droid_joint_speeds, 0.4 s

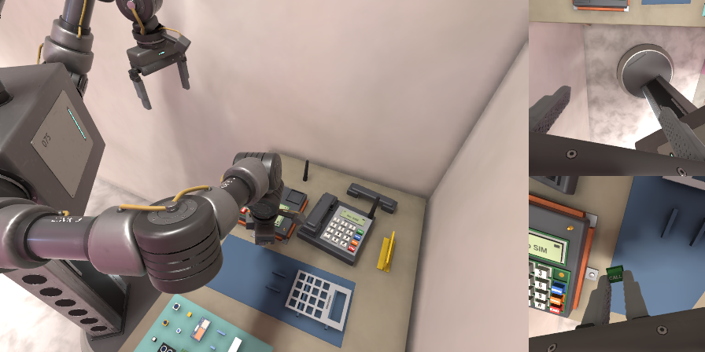R joints 101 25 -114 90 -66 15 -16, 563 -187 76, -3 12 -99, -13 -99 -11, 16. L joints 148 12 -104 112 -65 52 145, 376 71 394, 0 0 -100, -76 -65 0, 110. Torso joints 745. Base. Camera 495 -614 754, 12 69 -71, 98 -19 -1

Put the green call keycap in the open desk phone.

[-0.18, -0.23, 0.30, -0.09, 0.00, -0.25, 1.17, 0.87, 0.00, 0.00, 0.00, 0.00, 0.00, 0.00, 0.00, 0.00, 0.000, 0.000, 0.000, 0.000]
